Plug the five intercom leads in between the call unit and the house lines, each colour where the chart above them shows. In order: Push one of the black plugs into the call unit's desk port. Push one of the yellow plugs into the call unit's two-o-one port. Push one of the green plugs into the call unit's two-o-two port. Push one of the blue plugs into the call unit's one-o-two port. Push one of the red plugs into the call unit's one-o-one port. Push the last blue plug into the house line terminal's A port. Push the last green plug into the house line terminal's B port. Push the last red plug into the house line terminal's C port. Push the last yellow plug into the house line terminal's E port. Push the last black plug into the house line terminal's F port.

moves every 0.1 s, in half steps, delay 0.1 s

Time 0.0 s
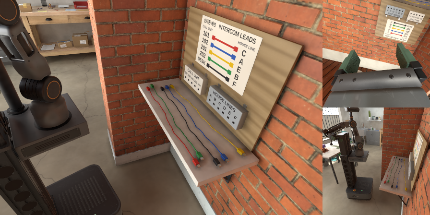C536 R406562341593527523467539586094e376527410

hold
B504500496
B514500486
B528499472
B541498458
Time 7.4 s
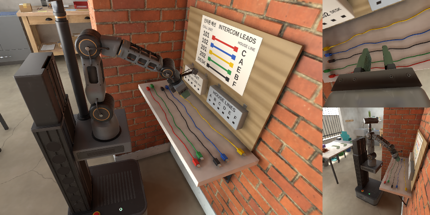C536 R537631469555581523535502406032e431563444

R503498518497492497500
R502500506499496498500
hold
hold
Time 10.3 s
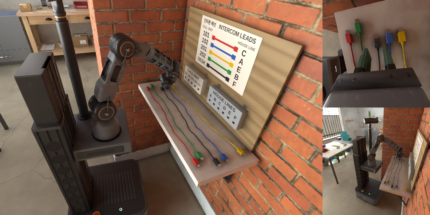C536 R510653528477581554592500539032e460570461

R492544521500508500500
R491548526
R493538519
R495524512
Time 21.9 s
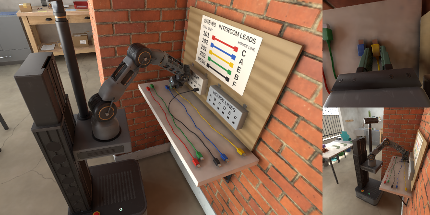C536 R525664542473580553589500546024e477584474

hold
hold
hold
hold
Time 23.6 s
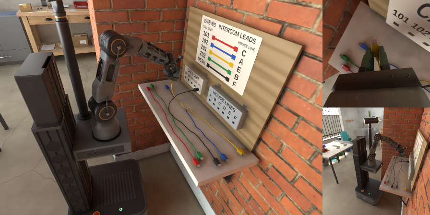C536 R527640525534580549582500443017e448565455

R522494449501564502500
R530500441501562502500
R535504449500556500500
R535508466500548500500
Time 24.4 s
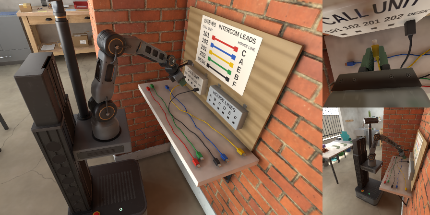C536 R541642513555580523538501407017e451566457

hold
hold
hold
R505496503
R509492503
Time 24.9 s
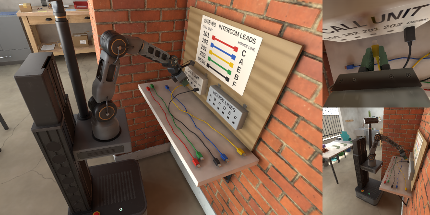C536 R542642513555580523538501407017e452566457

R514494504
R516498505
R517502507
R516500505
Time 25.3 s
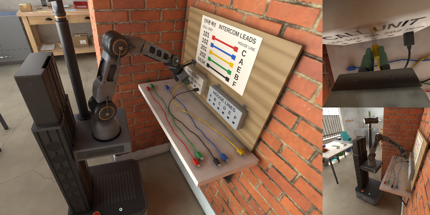C536 R545641515555580523538501407017e454567459

R509498503
hold
hold
hold
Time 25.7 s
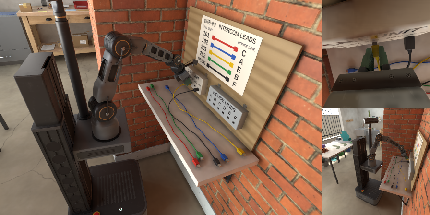C536 R546641515555581523538501407017e455568459

R512498505
R521500508
R528500510
R529500512
R526498509
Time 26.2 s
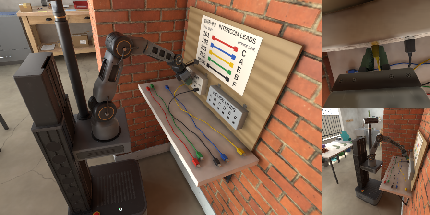C536 R548641516553582522538501407017e457569461

hold
hold
R514498506
R507498502
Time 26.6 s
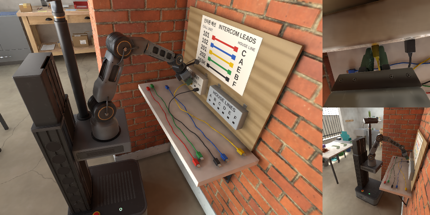C536 R548641516553582522538500407017e457569461

R502498499
R499498498
R499498498
R499498498
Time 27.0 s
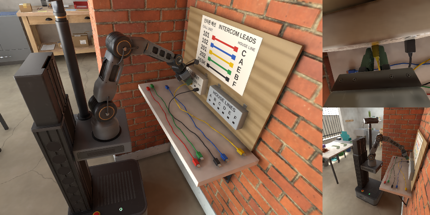C536 R548641516554581523538501407017e456568460

hold
hold
R499498498500500500515
hold
hold
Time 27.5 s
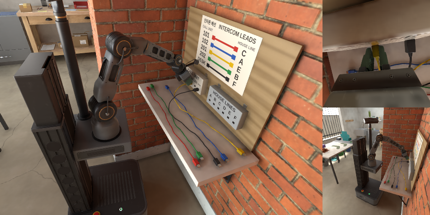C536 R548641516554581523538501408017e456568460

hold
hold
hold
hold
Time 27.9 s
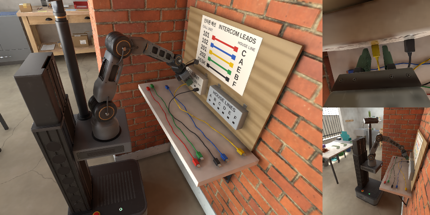C536 R548641516555581523538501407032e456568460

hold
R483478493500500500492
R463456488
R437454494500492500500
R425470507500482500500
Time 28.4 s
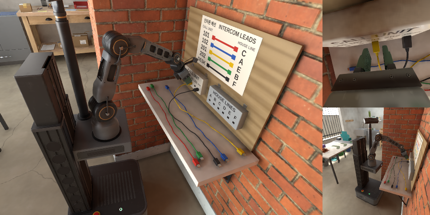C536 R542635514555580524538501408032e448565455

R426488519498462501500
R432500525498444501500
R432508531498436501500
R425510536498434501500
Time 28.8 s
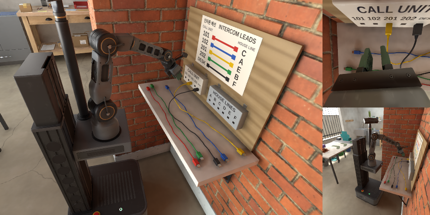C536 R527633518545581538565500424024e440563450

R420510538499434503500
R420514538501434502500
R425516536501434502500
R432518531500434500500
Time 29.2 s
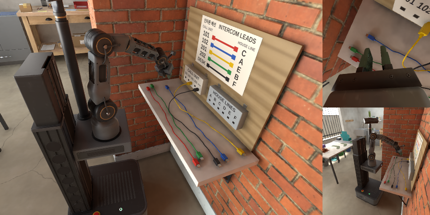C536 R510635526522581554593500462024e438563449

R436528530498434501500
R439538532498436501500
R451550530499442503500
R462558526501448502500
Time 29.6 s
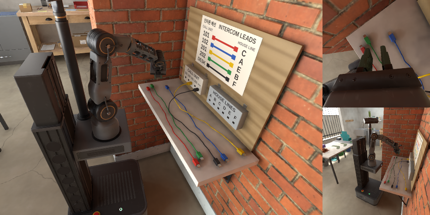C536 R495643533493582557599500514024e443564454

R477552520500458500500
R487542512500468500500
R494526506500480500500
R499514503500490500500
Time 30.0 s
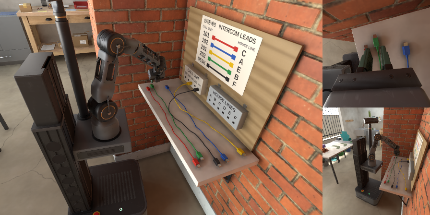C536 R492652536479582554593500537024e450567460

hold
R500502500
hold
hold
hold
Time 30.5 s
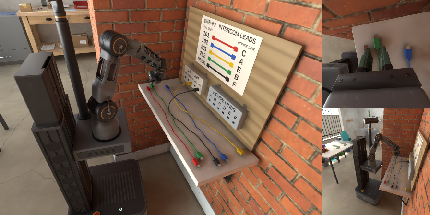C536 R492653536478582553592500539024e451567461

R499524511500506500508
R498546521500512500500
R497550524500510500500
R496538520
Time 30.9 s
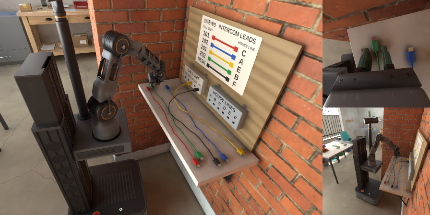C536 R491661540481582554594500533032e453569465

R497524511
R497512505
hold
hold
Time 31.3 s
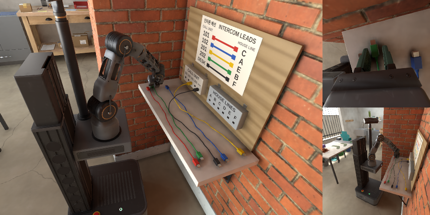C536 R491664541481582555594500533032e455570467

hold
R502500499500500500468
R501502497
R501502497
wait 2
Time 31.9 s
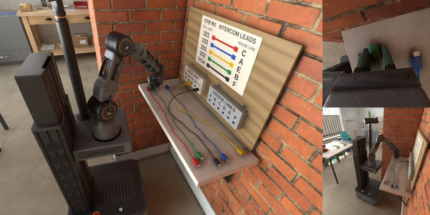C536 R491664541481582555594500533022e455570467

hold
hold
hold
R502480499500516500500
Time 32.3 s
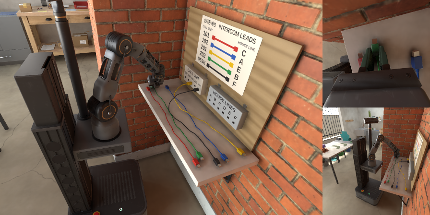C536 R491664541481582554594500533017e455570467

R504458501500532500500
R511440496500546500500
R520436492501556502500
R529440485501562502500
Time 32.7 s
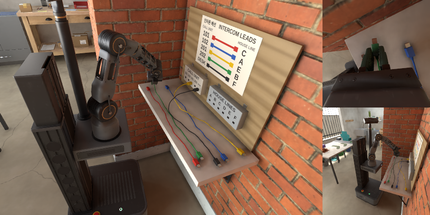C536 R494653540499582558600500502017e447566459

R535450479500566500500
R542462474500566500500
R546468471500566500500
R551474468500566500500
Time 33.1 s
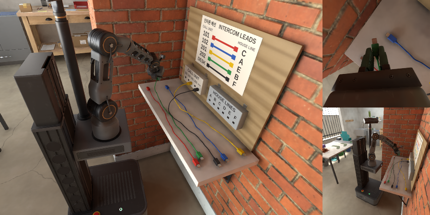C536 R502644535525582552590500456017e440564453

R553476463502566499500
R556480458502566499500
R559482453500564500500
R564488444498554501500
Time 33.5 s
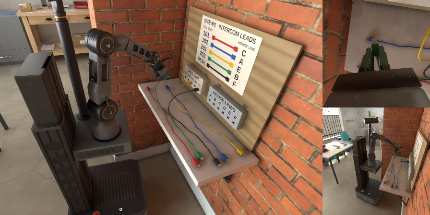C536 R514640526546581535560501420017e439563452

R570492436500542500500
R577500424500528500500
R581506418500516500500
R580510427500510500500
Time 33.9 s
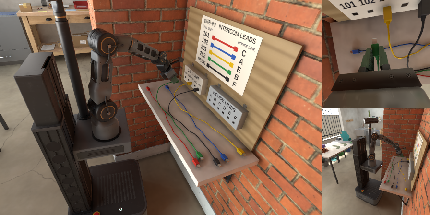C536 R530639511553581524541501409017e442564452

R574512441498506501500
R563512468498504501500
R553510488
R534506500
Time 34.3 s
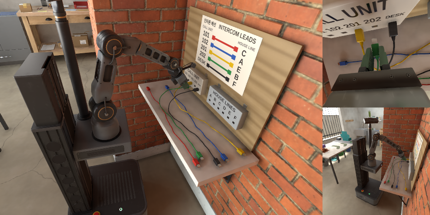C536 R544641504553582522538501407017e450565454

R516502503
R505500503
R503500501
hold
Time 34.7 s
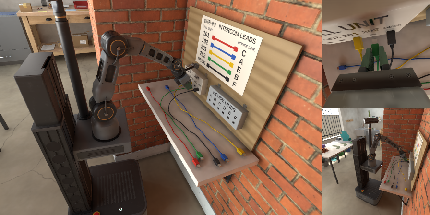C536 R546642504553582522538501407017e452566455

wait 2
R503498501
R505498503
R510498505
R514498506
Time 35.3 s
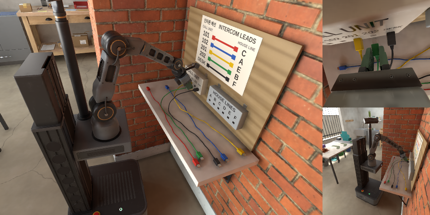C536 R547641505553582522538501407017e453566455

R517500507
R516500505
R512500505
hold
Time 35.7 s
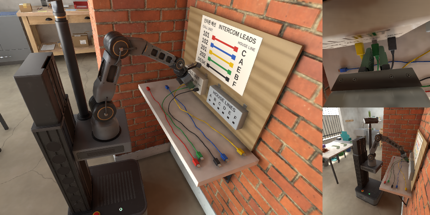C536 R550641506553582522538501407017e455567457

hold
R514502506
R524502509
R529502512
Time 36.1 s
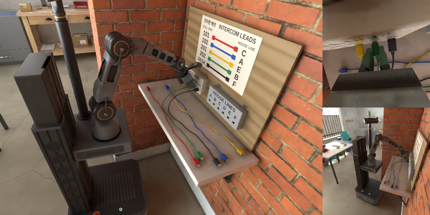C536 R550641506552582522538501407017e457568457

R526502511
R528500510
hold
hold
